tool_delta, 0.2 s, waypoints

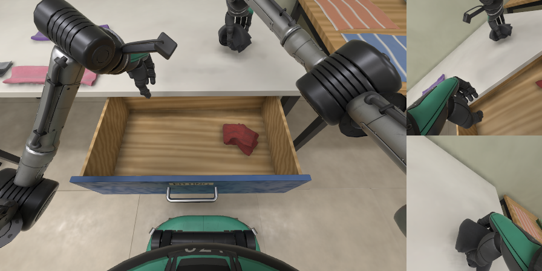R 99 355 601, 1 100 1, 29 -1 96, 26, tips 15 22 124, 21 63 125, 4 64 125, -12 58 121, -28 59 109. L -139 311 319, 0 100 4, 0 4 -100, 30, tips 15 -24 125, 21 -70 126, 4 -70 125, -12 -70 122, -28 -72 109. Base. Head 0 49. Camera 1206, 0 87 49, 100 0 0

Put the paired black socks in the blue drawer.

R498493488500500499496t500502500i500498500m500500500r500499500l500500500 L500500500500500500501t500500500m500500500r500500500
